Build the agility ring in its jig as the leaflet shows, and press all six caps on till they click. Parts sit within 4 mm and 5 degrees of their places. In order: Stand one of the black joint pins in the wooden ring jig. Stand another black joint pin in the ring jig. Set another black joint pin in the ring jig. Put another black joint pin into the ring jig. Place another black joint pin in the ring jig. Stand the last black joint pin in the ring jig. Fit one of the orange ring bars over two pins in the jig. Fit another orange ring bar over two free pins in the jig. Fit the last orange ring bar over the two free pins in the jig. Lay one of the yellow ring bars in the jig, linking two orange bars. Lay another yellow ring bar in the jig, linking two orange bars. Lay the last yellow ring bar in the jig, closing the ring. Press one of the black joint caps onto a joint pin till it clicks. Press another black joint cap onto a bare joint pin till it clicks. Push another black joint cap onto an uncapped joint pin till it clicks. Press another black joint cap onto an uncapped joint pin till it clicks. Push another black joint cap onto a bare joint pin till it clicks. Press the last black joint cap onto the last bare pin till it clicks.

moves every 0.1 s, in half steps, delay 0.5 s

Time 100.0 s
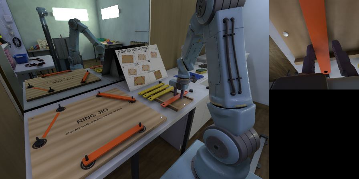C527 R564597412500600500436500577033e557486355

hold
hold
hold
hold
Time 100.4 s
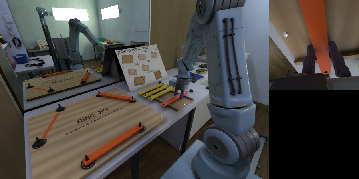C527 R564597412500600500436500577025e557486355

R500492500
R500482500
R500470500
R496460498
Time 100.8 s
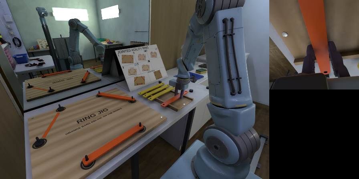C527 R564597412500600500436500577024e557487355

R475458487500506500500
R449462476500512500500
R427466467498518499500
R416468462498524499500
R411474460500530500500
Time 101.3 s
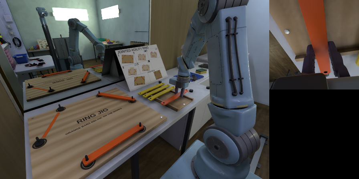C527 R564592412500600500436500577024e559485351

R413482459500534500500
R412488461500538500500
R411492460500538500500
R411496460499538502500
